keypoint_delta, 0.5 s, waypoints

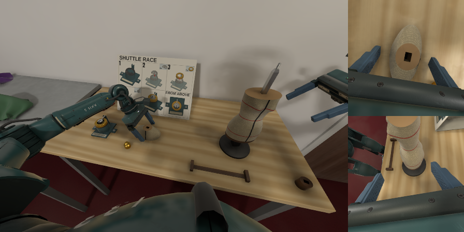R 398 245 310, -77 64 -1, -1 1 100, 97. L -126 455 392, 42 89 -14, -30 -1 -95, 99. Base. Head 11 43. Camera 485, 0 68 73, 100 0 0

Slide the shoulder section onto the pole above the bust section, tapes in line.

R500500500 L504513499500501500500501500 B500500500
